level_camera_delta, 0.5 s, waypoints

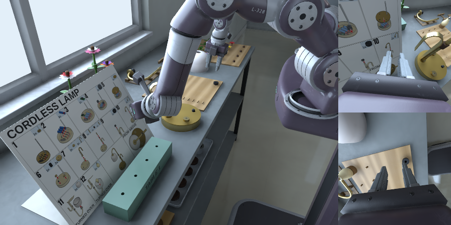R 210 524 1208, -8 99 12, 87 13 -48, 39. L -100 467 731, -41 55 72, 87 -1 50, 20. Base. Camera 1421, 0 55 84, 100 0 0

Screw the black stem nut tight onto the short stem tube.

R524544486486520492500 L500500500
